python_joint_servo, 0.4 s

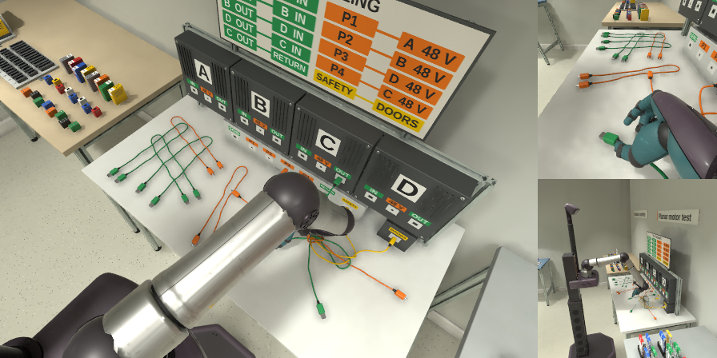R joints 12 80 -4 66 -135 -74 76, 493 13 848, -55 17 -82, 29 96 0, 16, tips 15 25 124, 15 69 125, 6 44 74, -10 40 66, -21 39 59. Torso joints 826. Base. Camera 155 -194 1760, 46 32 -83, 60 -80 3
arm.servo_j([0.212, 1.402, -0.066, 1.150, -2.362, -1.291, 1.334])
arm.gripper.move(0.016)
arm.move_thumb(0.015, 0.025, 0.124)
arm.move_index(0.015, 0.069, 0.125)
arm.move_middle(0.006, 0.044, 0.074)
arm.move_ring(-0.010, 0.040, 0.066)
arm.move_little(-0.021, 0.039, 0.059)
torso.move(0.826)
base.move(0.000, 0.000, 0.000)

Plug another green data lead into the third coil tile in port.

arm.servo_j([0.266, 1.429, -0.034, 1.259, -2.270, -1.149, 1.280])
arm.move_middle(0.006, 0.044, 0.075)
arm.move_ring(-0.010, 0.040, 0.065)
arm.move_little(-0.021, 0.039, 0.060)
